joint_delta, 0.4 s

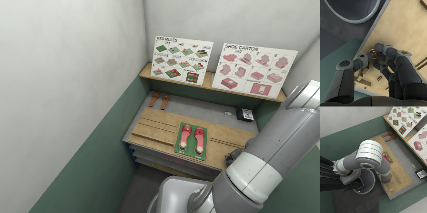R joints 38 41 -6 127 15 15 -86, 355 -280 842, 0 0 -100, 93 36 0, 14, tips 0 -15 174, 30 11 176, 0 23 178, -30 10 177. Torso joints 844. Base. Camera 19 168 1713, 67 10 -73, 15 -99 0

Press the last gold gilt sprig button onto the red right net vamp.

R424436497505415565459486t500505499i500499500m500496499r500499500 B500500500
